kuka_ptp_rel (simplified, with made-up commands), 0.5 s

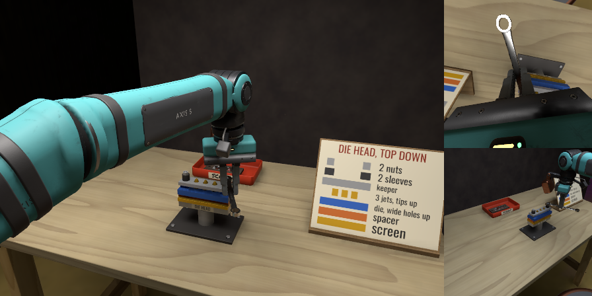R joints 36 -19 111 -2 87 -35, 377 -245 159, -1 -3 -100, 3 100 -3, 13. Base. Camera -254 -149 519, 92 -11 -38, -12 -99 0

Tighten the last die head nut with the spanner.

PTP_REL {A1 -2.32, A2 -0.59, A3 0.42, A4 -0.08, A5 0.12, A6 16.05}
GRIP(0.3)
